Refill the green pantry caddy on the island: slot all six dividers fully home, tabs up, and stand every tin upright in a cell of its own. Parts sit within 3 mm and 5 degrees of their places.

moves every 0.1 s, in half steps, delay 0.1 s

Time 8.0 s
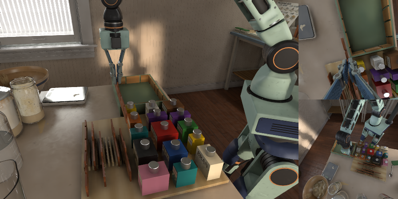C529 R470579434499600499596501528004e553481434

R510498628e507510554
R512502626
R512508626
R511514622
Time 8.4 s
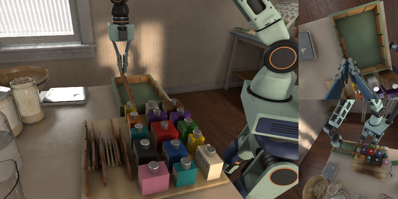C529 R472579462500600499596501528004e555483445

R509530607502500499500
R507544587
R504546552
R502536518
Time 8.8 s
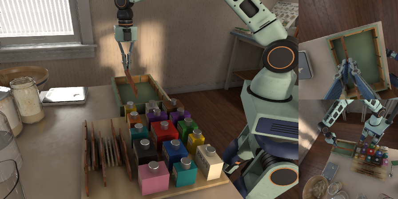C529 R474586484500600499596500528004e553489455

R502520499
hold
hold
hold
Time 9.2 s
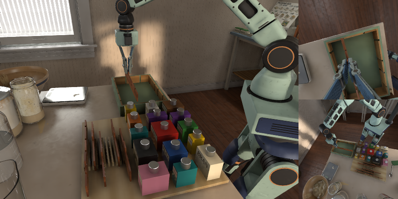C529 R474590485500600500596500528004e552491456

hold
R499502498
R499506498
R499508498
R500510500
R502512499
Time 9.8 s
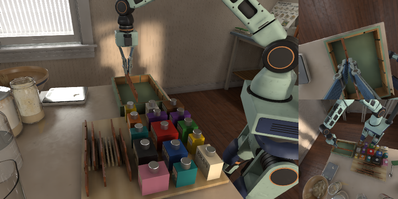C529 R474591484500600500596500528004e552491456

R502514499
hold
hold
R500500500
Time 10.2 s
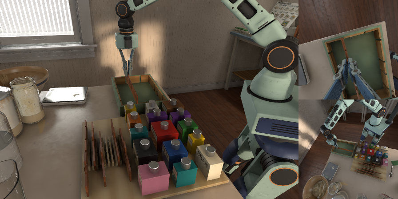C529 R474593484500600500596500528004e552492456

hold
R500504500
R501516502500502500500
R501530502
R500536500
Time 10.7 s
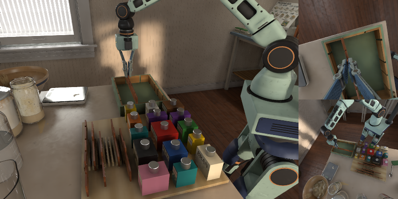C529 R474596484500600500596500527004e551492457

R500534500
R500524500
R500514500
hold
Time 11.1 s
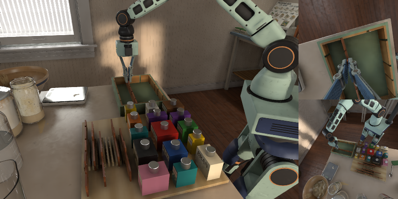C529 R474602484500600500596500527004e549495457

hold
R500502500500500500513
hold
hold
hold
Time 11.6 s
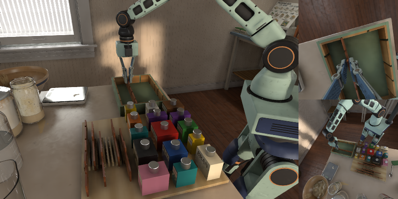C529 R474603484500600500596500527015e549495458

hold
hold
R500478500e508494505
R499454498
R499428487
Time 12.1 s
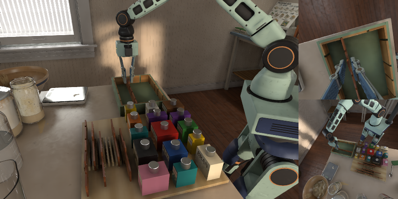C529 R474601484500600500596500527019e550495458

R495416465500494500500
R489436429500476500500
R488470400499456498500
R486492389499436498500
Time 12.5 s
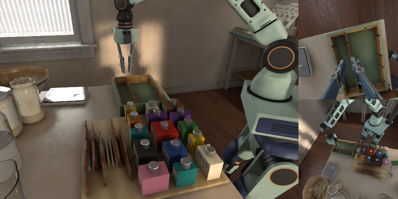C529 R473586476499600500594501534019e554488453

R487498391500420500500
R488500392500414500500
R488500392499414498500e491502485
R486500393499416498500
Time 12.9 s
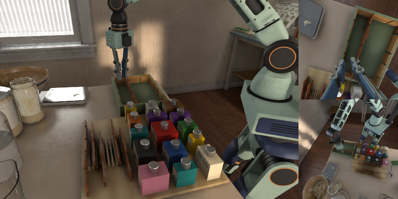C529 R471584452500600500561500579019e553485446

R486502393500416500500
R485502392498416501500
R485500392498416501500
R487500395500416500500
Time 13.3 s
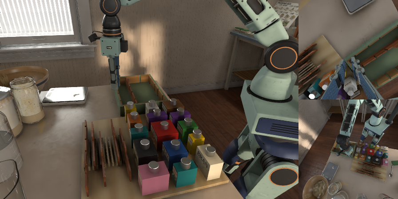C529 R468585429500600500502500600019e550486442

R487500395500416500500
R485500392500416500500
R485500392500416500500e464532473
R486500393498416501500
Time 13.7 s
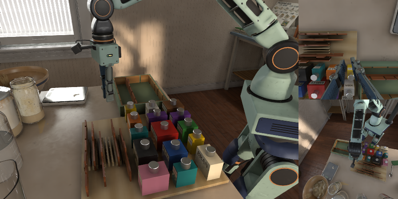C529 R465584406500600500442500581019e544490435

R487502395498416501500
R488502392500416500500
R487506391500416500500
R484510390500418500500
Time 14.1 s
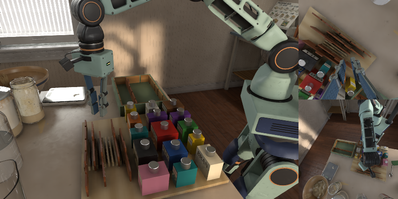C529 R462585382500600500405500531019e536498427

R485516392498424501500
R488528400498446501500
R490538415499470503500
R494538448499488503500
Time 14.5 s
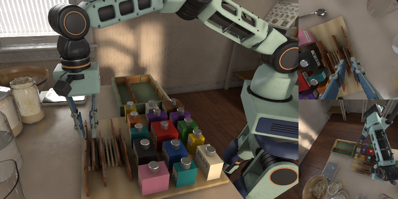C529 R459588359501600500402501478019e530510411

R498532478
R498516497
hold
R500500500500500500500
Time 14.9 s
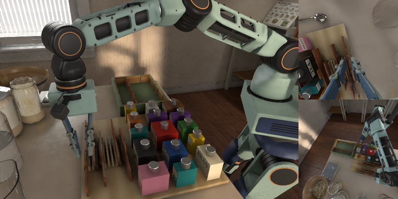C529 R458595352500600500404500473019e528515405

hold
hold
R500512500
R501524502
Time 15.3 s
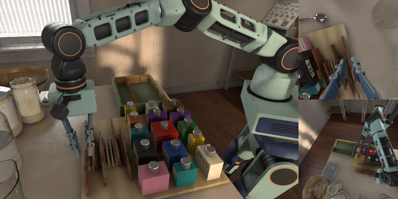C529 R458595352500600500404500473019e528515405

R499530503
R498528501
R500520500
R502510499
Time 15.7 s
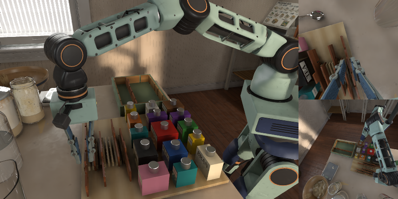C529 R458601352500600500404500473019e527517405

R500502500499500503500e497502511
Re498500508
hold
R500498500500500500481
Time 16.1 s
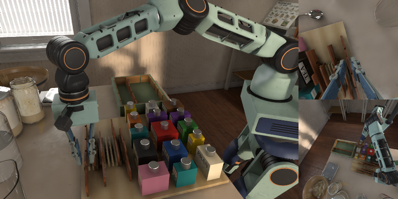C529 R458602353499600499404499473019e527518407

hold
R500500500
hold
hold
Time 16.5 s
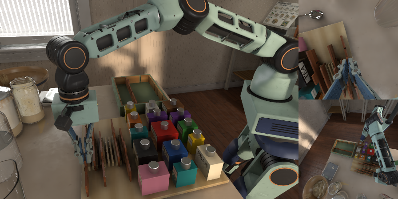C529 R458602352499600500404499473004e527518407

hold
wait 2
R500480500
R501454502
R503422512
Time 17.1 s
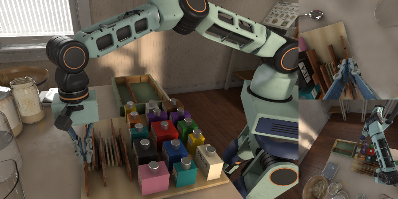C529 R458601352499600499404499473004e527517407

R509408530500502500500
R516420565499518498500
R524448596501538497500
R529472612501560497500e536440586
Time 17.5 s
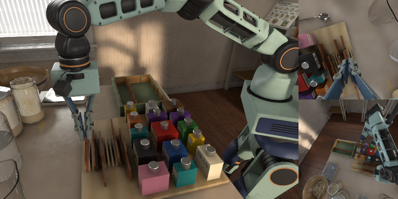C529 R460583359499600499402498478004e532506412

R530484613499576498500
R530490613499584498500
R530494613501586497500
R530498613501586497500
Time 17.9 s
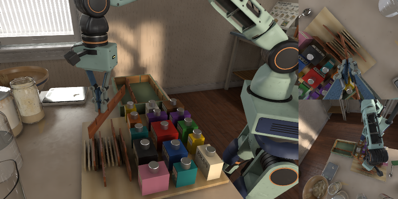C529 R466579384498600499405499531004e541493430

R530500613501588497500
R530500613501588497500
R530500613499586498500
R529502612500586500500e544474529
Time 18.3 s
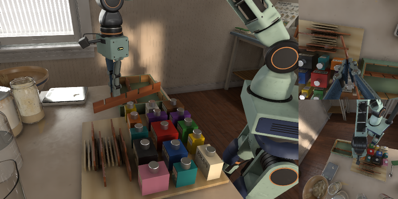C529 R473579408499600499444500583004e552483438

R530502613502586499500
R530502613501586497500
R530502611501584497500
R529504612502586499500
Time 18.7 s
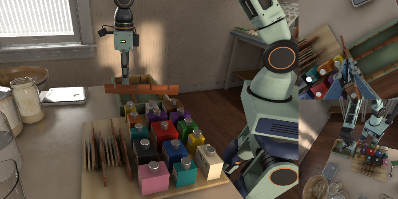C529 R479579433499600499506501600004e561478443

R530506613502586499500
R530506613502586499500
R530508613502586499500
R530510613502582499500
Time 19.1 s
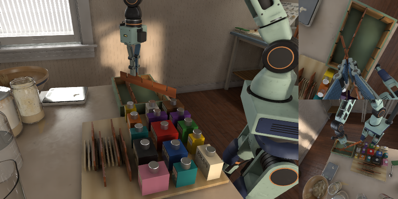C529 R486580457500600499565501576004e566476447

R529516609500572500500e505510535
R528524603500552500500
R524530589502528499500
R512532551502510499500
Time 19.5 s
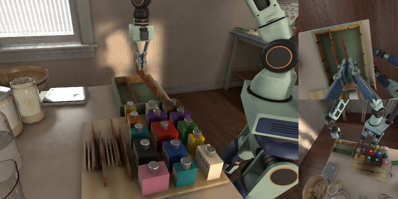C529 R492584481500600499595500532004e567478453

R503530517
R501518502
hold
hold
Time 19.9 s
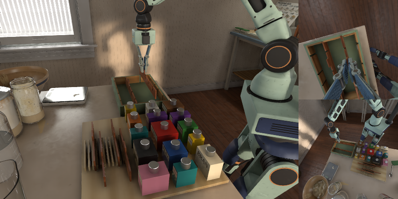C529 R494590488501600500596500528004e565481457

hold
R499504498498502501500
R499508498
R500510500
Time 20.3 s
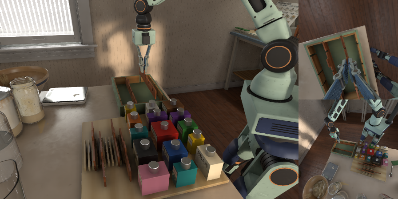C529 R493590488500600500596500527004e565481457

R500510500
R502512499
R502514499
hold
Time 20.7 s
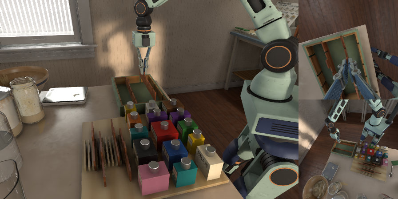C529 R494592488500600499596500527004e565481457

hold
hold
R500516500
R498532501
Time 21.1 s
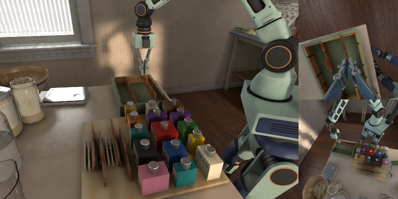C529 R494594488500600499596500527004e564482457

R498538501
R500532500
R502524499
R500514500
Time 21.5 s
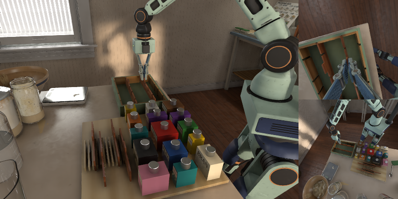C529 R494601488500600499596500527004e562484459

hold
hold
R500502500500500500513
hold
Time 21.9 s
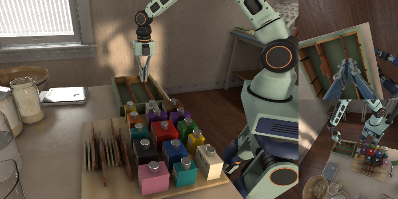C529 R493602488500600499596500527004e561485459

hold
hold
hold
hold
R500478500
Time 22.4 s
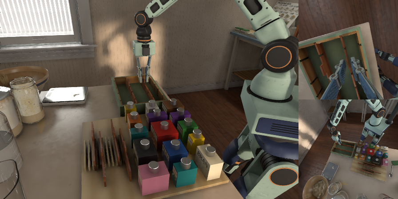C529 R494603488500600499596500527019e561485459

R501454497
R500428484
R497418464
R493440427
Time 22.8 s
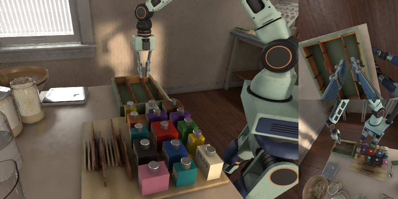C529 R494594487500600500596501527019e564481456

R492472395e511474456
R490492380e503480456
R489496378e499484456
R489498378
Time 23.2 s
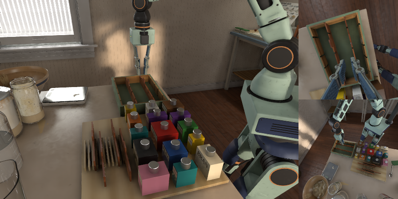C529 R492585467500600500596500527019e568475447

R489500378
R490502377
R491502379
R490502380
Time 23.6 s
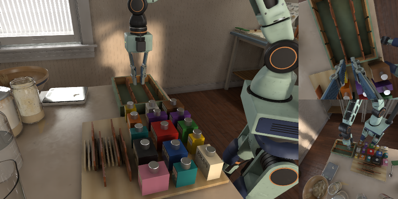C529 R490585440500600500596500527019e566472437

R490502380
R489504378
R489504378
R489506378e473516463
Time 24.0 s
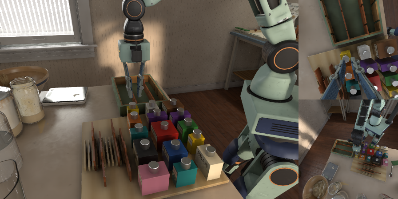C529 R487586414500600500596500527019e563473427

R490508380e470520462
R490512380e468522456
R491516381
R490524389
